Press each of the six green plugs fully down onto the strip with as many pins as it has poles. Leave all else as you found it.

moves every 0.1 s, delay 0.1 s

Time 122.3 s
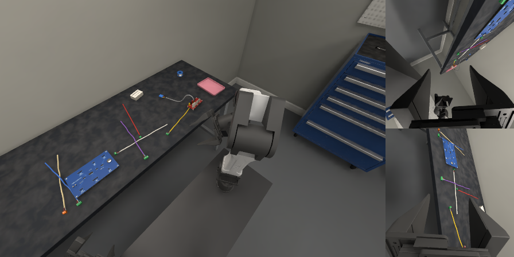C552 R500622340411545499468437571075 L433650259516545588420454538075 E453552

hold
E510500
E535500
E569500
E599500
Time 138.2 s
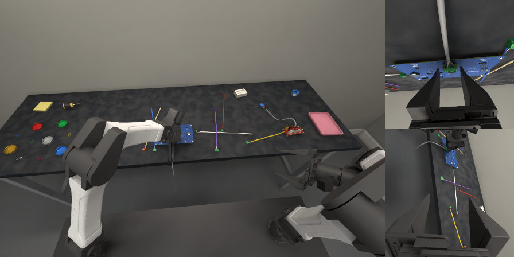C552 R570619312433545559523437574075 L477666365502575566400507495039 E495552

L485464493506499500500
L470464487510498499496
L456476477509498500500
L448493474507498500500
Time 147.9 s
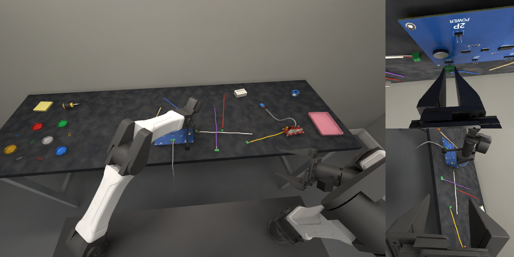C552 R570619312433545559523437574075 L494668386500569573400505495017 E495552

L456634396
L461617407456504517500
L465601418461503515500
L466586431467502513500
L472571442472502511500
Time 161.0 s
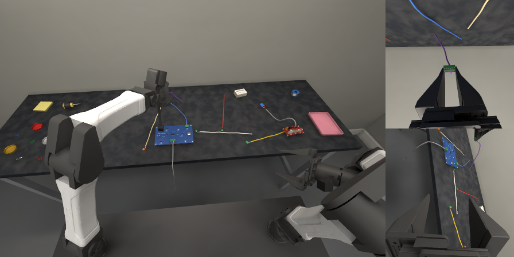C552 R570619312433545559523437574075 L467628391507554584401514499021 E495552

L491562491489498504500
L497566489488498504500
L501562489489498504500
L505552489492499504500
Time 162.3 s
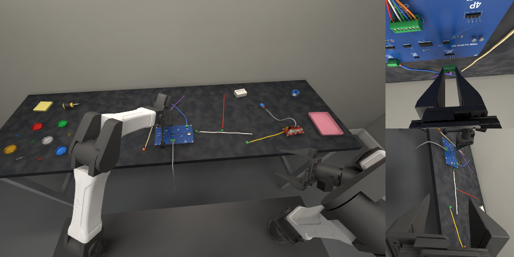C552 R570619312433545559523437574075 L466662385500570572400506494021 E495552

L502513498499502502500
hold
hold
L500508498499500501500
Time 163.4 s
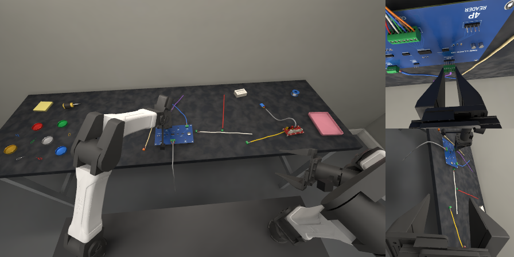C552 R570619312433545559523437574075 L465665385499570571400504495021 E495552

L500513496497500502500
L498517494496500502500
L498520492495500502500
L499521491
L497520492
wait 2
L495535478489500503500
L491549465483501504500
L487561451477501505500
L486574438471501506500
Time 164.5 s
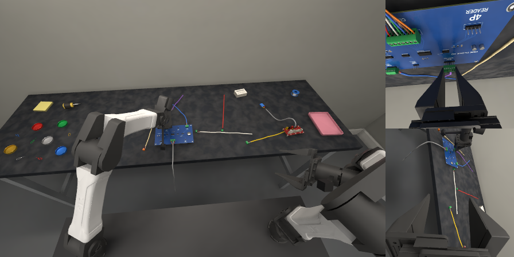C552 R570619312433545559523437574075 L466666385500571570400505495021 E495552

L481587425465501507500
L477601412459502508500
L475612399453503509500
L472622387448503510500
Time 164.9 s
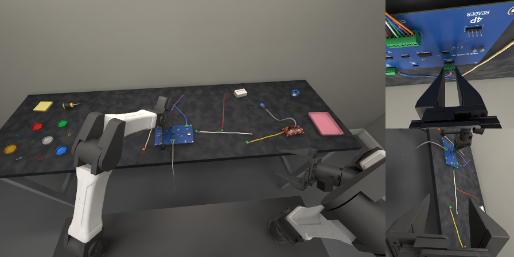C552 R570619312433545559523437574075 L465668384500572569400505494021 E495552

L471621386447503511500
L472614389449503511500
L474603398454502510500
L476588411460501509500
L480573426467501508500
L483560440472501507500
L486546454478500506500
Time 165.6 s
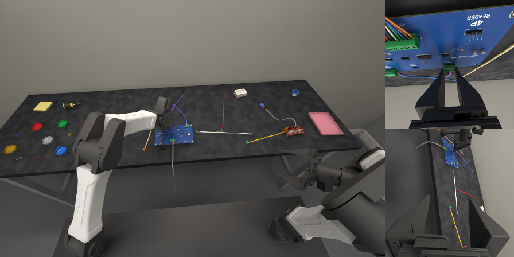C552 R570619312433545559523437574075 L465666386500571571400506494021 E495552

L490532467484500504500
L492518480490500503500
L497503492496500502500
L500489505502500500500
L503477516507500499500
L504474518508500499500
hold
L505475518
hold
R500500500500500500460 L502476518508499498515
R501500500501497498460 L502486511505500499500
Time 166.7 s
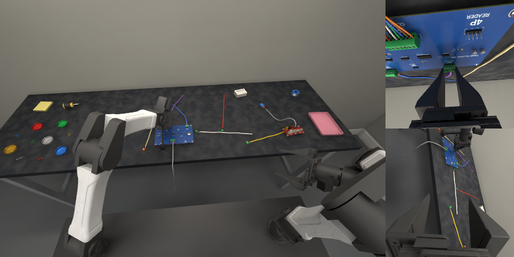C552 R570619312433545559523437574074 L465666385500571570400505494021 E495552

R501500501502494496464 L503496505502500499500
R501501502504491493500 L501498504501500500500
R499501503506489491500 L501495505
R497501505507487490500 L501484506502500499500
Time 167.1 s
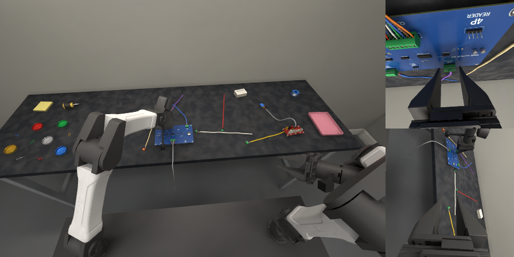C552 R570620312431547555513433573028 L465666386500571570400506494036 E495552

R496500507508486489500 L503472504502500499500
R494499509509486488500 L500457500
R491498510510487487500 L494444498502501499500
R489498512511487487500 L491435491
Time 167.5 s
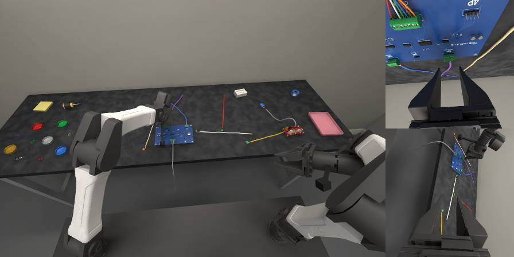C552 R566619315428552547489425565028 L465656385500572570400505495036 E495552

R488498514511487489500 L483437485505500499539
R487500517510486490500 L470446477506500499500
R485501519509486491500 L459463468505500499500
R484501521508487491500 L453480462503500500500
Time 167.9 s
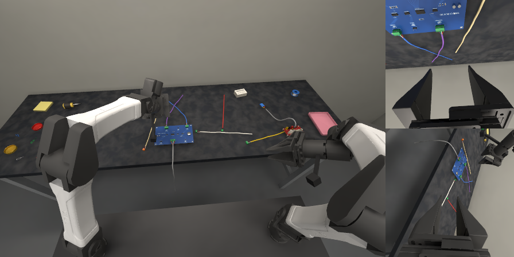C552 R561619320427555540468420551028 L455636378501566575400507495075 E495552

R483500521508487492500 L453489461502500500500
R483499521509487492500 L455494461503501501500
R483500521510487491500 L456495461504501501500
R482500522511487491500 L457496462504501501500
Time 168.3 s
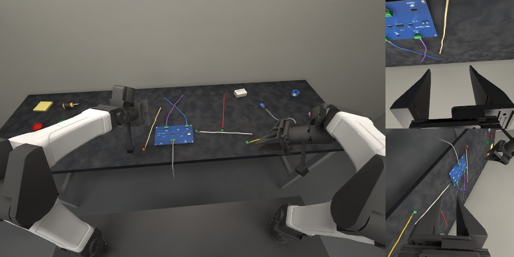C552 R554619327426559533451419534028 L436634362500565576400506495075 E495552

R481500523511486491500 L456496462505501501500
R479500523511486492500 L453498462
R479501523511487492500 L454500463504501502500
R479502524511487492500 L459502466
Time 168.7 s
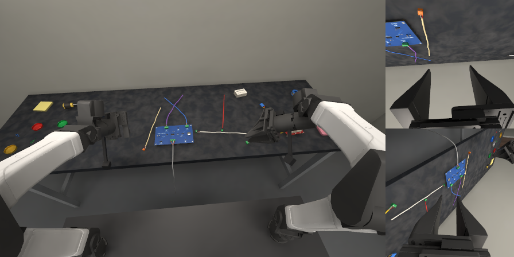C552 R545619335426562527439422512028 L417633348498562579400504495075 E495552

R480501525512486493500 L468503470502500502500
R480501524512486493500 L478500480503500502500
R479501524512486493500 L486497488504500502500
R479502524512486493500
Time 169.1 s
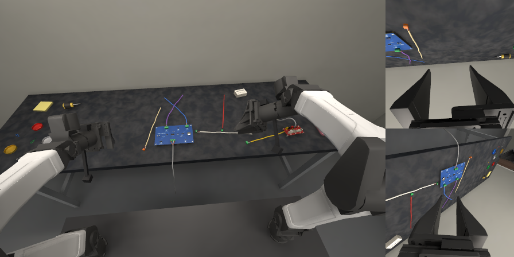C552 R538620342427565523432427493028 L408634340497560580400502495075 E495552

R480503526512485493500 L497498498502501501500
R481503525512485493500
R480504524511486494500
R478505521510486494500
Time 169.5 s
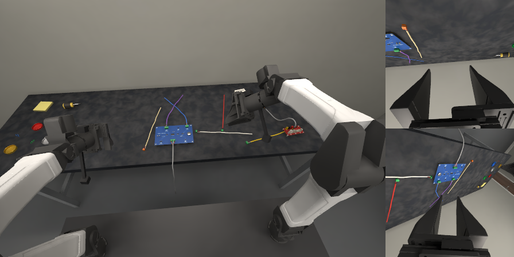C552 R530620352429568519431437466028 L407634339497560580400501495075 E495552

R477507522510485494500
R478507521510485494500 L499499499
R480508520510486494500
R480510520510486494500 L499499500
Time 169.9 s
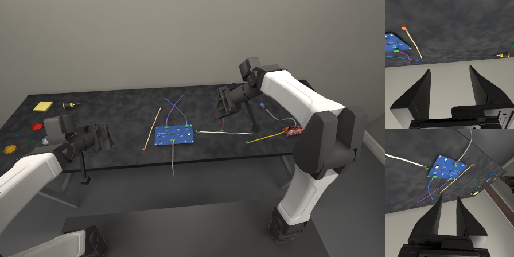C552 R522622359430570516435446447028 L407634339497560580400501495075 E495552

R480511521511485494500
R480513519510485495500
R481514517510485495500
R482515516510485495500
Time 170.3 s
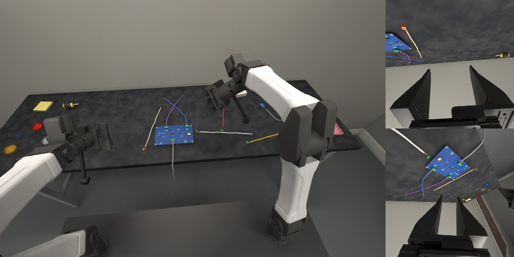C552 R514625367432572513444460428028 L407634339497559580400501495075 E495552

R482516516510485495500
R483518516511485496500
R485520515511485496500
R487525513510485496500
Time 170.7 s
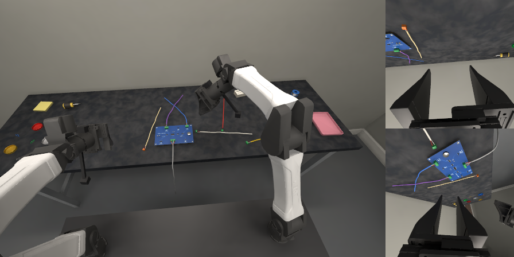C552 R508630373433573510458474413028 L407634339497559580400501495075 E495552

R488531511510485496500
R490537509510485497500
R491543510511485497500
R492553508510486497500
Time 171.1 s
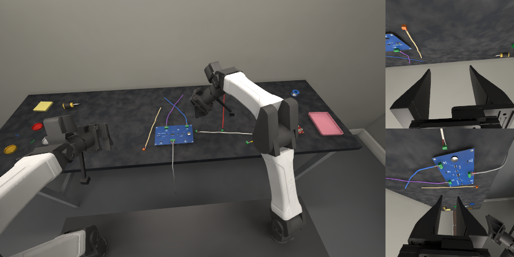C552 R503641378434575508478491403028 L407634339497559580400501495075 E495552

R493560505509487498500
R496558500506490499500
R499550497504492500500
R500538496502494500500
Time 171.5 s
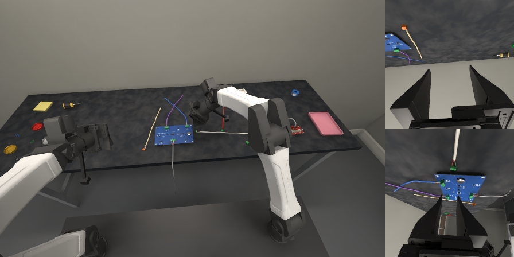C552 R502660379434575507491502400028 L407634339497559580400501495075 E495552

R499526496
R498516496
R499512496
hold
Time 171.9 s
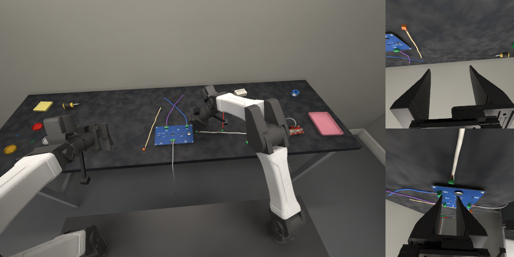C552 R502665379434575506494503400028 L407634339497559580400501495075 E495552

hold
R502513502498500501500
R506518506496502503500
R505521506495502503500
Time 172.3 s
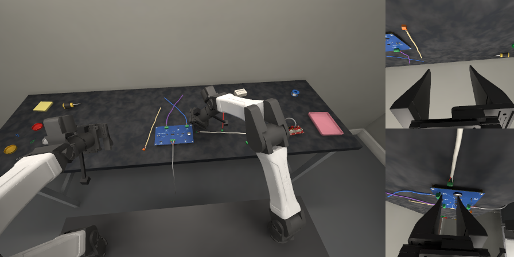C552 R503668379433574505493500400028 L407634339497559580400501495075 E495552

R504518506496502503500
R502512506498502503500
R501508505499502503500
R500506504499501502500
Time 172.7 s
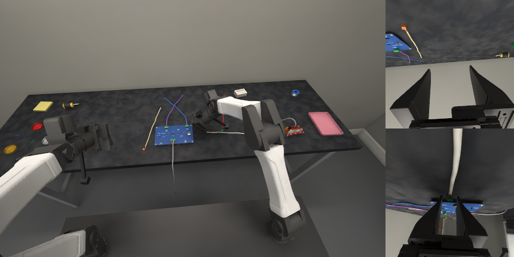C552 R505672380431572504491496401028 L407634339497559580400501495075 E495552

hold
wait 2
R499503500
R497500499498500502500
R497500499498501503500
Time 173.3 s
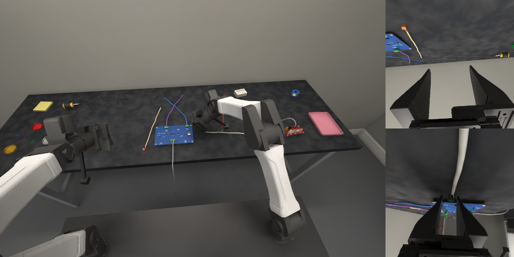C552 R504672381431572503491496400028 L407634339497559580400501495075 E495552

hold
R499502499498501501500
hold
R500502499
hold
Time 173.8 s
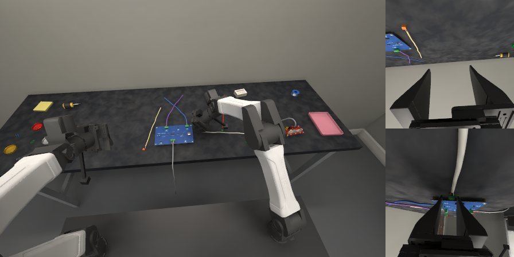C552 R504672380429571503491495401028 L407634339497560580400501495075 E495552

R500502499498500501472
hold
R499502499
hold
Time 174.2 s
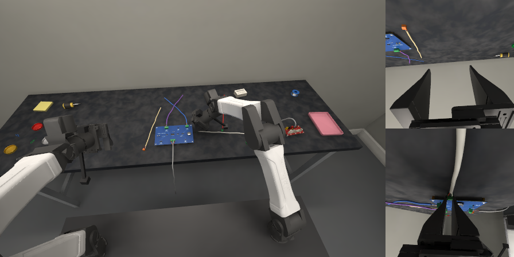C552 R504672380429570503491494401010 L407634339497560580400501495075 E495552

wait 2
R499488501501501500500
R497472502502503499500
R499455500502505498500
R498441497502507497500
R495429496503510496500
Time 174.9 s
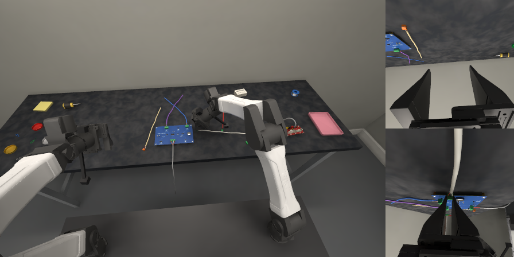C552 R504667380431572504487494401010 L407634339497560580400501495075 E495552

R493424495503512496500
R492427492502515496500
R491433489500518495500
R487444485500519496500
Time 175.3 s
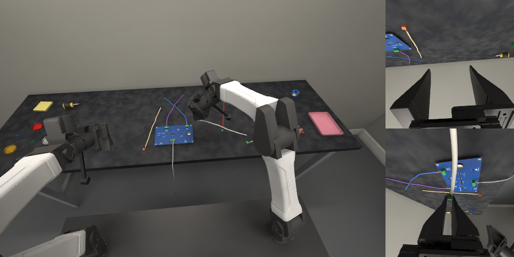C552 R502643378437576516472496404010 L407634339497560580400501495075 E495552

R482453483500520496500
R479463482500520497500
R476470485501520499500
R474482487501520499500
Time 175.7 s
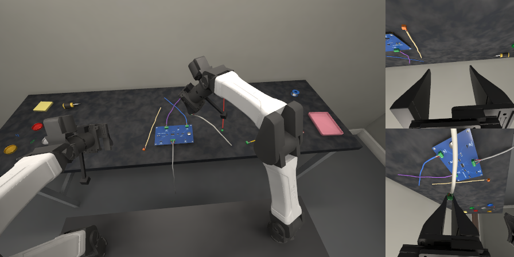C552 R494627371449580531445497417010 L407634339497560580400501495075 E495552

R473492489501520499500
R471496490501521500500
R471504492501521501500
R473516495501520500500
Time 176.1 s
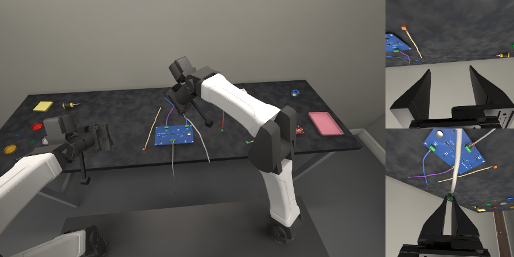C552 R485624367458580543426498432010 L407634339497560580400501495075 E495552

R476528497500520499500
R483536503501520500500
R490539510503520502500
R498544518504520503500
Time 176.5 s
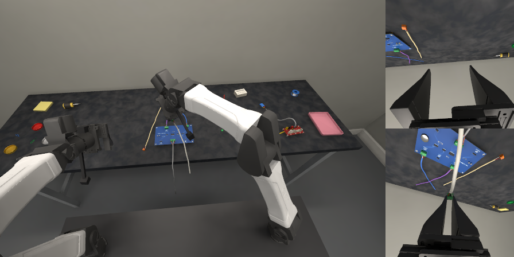C552 R477632366472580553411498455010 L407634339497560580400501495075 E495552

R505552526504520503500
R509559529503518502500
R511561530502516502500
R509554531502513502500
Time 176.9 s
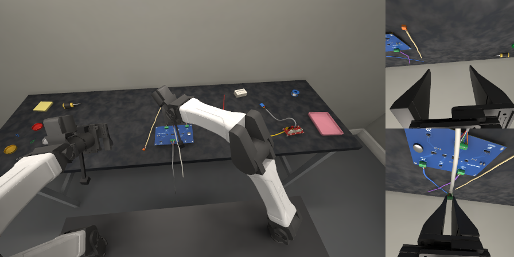C552 R477648374482575563403496478010 L407634339496560580400501495075 E495552

R506544528503510502500
R503533522502507501500
R501522516502505501500
R499511511
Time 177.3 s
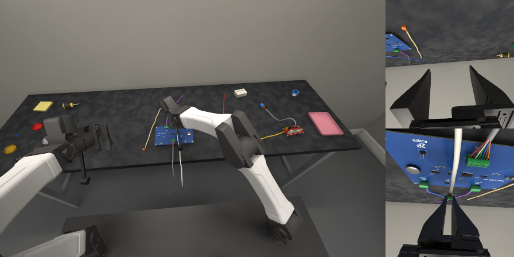C552 R479666384490574567401494491010 L407634339496560580400501495075 E495552

hold
hold
hold
R502504507501501498500
R505505507502501496500
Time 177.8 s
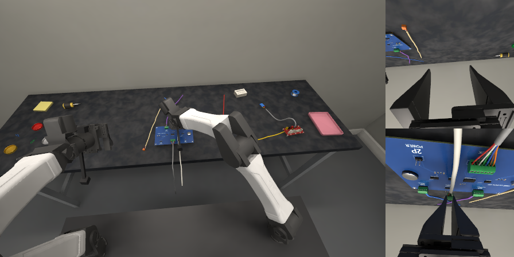C552 R479667385490573567400494492010 L407634339496560580400501495075 E495552

R506504506501501496500
R505504505501501496500
R503505504
R504506503500501498500
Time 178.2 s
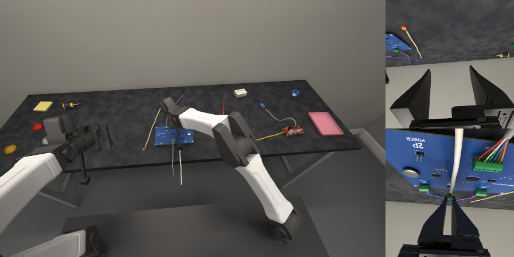C552 R480667387493572569400498493010 L407634339496560580400501495075 E495552

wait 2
R503510500
R503513499499500498500
R504516499498500498500
R505517499
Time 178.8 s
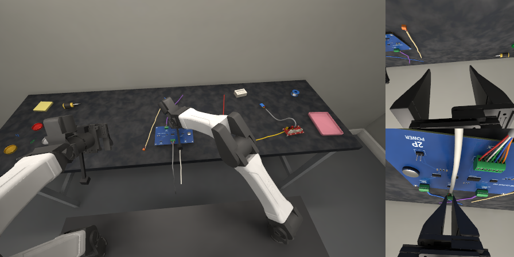C552 R480667387493572569400498493010 L407634339496560580400501495075 E495552

R504518497498500497500
R504519497497500497500
R506523497496500497500
R506526495496500497500
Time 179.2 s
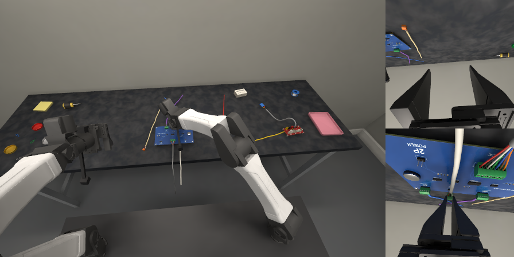C552 R481669386494573568400499493010 L407634339496560580400501495075 E495552

R506525495496500497500
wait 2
R513540484491500494500
R521555473486499490500
R529567463481498487500
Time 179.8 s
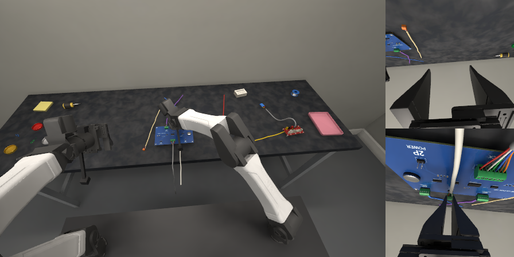C552 R480670386494573568400499493010 L407634339496560580400501495075 E495552

R537579453476498484500
R544593441471497481500
R551603431467497478500
R551603430466497478500
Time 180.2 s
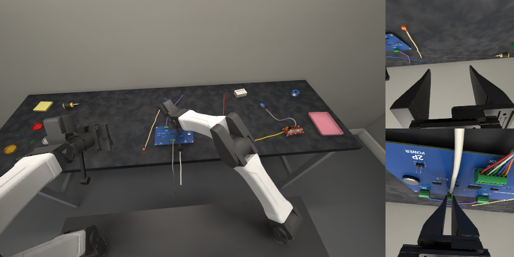C552 R481672386494573568400500492010 L407634339496560580400501495075 E495552

R550598432467497478500
R543582443472498482500
R536563456478498486500
R527545468483499490500
R517527481489499493500
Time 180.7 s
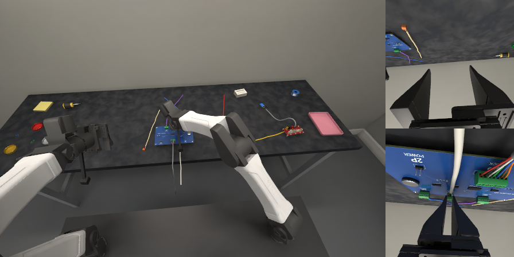C552 R481671386493572569400498493010 L407634339496560580400501495075 E495552

R507507493494500497500
R498491504499500501500
R497488506500500501500
R497489506501500501500
R497489506
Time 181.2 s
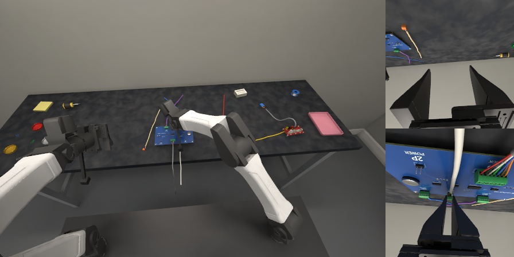C552 R480670386494573568400498493010 L407634339496560580400501495075 E495552

hold
R499492504501500501500
R506506494497500498500
R514524481491499494500
R523541470486498490500
R531558459481498486500
R540572446475498482500
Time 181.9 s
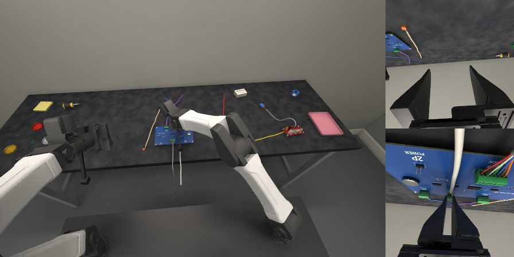C552 R480671386493573568400498492010 L407634339496560580400501495075 E495552

R547588434469497478500
R555605424464497474500
R562619415460496471500
R563622413459496470500
R562619415460497471500
R555604425464497475500
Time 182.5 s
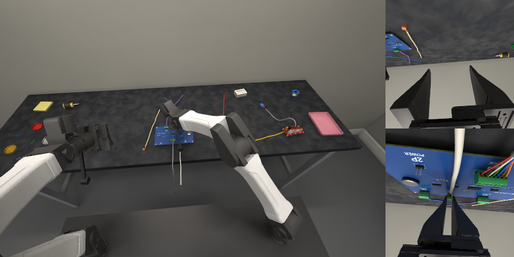C552 R480672385494574567400500492010 L407634339496560580400501495075 E495552

R546587438470498480500
R536570449475498484500
R528554460481498488500
R520537470486498491500
R511521481491499495500
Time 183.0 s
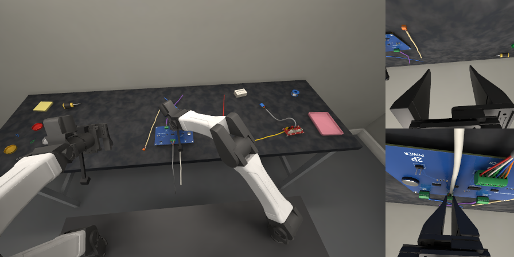C552 R480671386493572569400498492010 L407634339496560580400501495075 E495552

R504505493496500498500
R497491503501500501500
R496488505502500502500
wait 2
R497493501501500501515
R498497500
R499497500
R499495500
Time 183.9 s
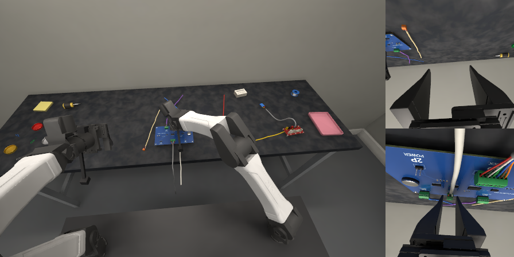C552 R480670386493572570400497493025 L407634339496560580400501495075 E495552

R499484500500501501500
R501470500500501503500
R509458499500503504500
R519452499500504505497
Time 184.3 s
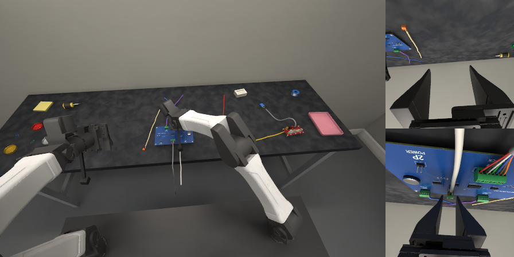C552 R481667386493572569400497494025 L407634339496560580400501495075 E495552

R536459502500504505500
R549471504499504505500
R556483503497504503500
R557489502495503502500
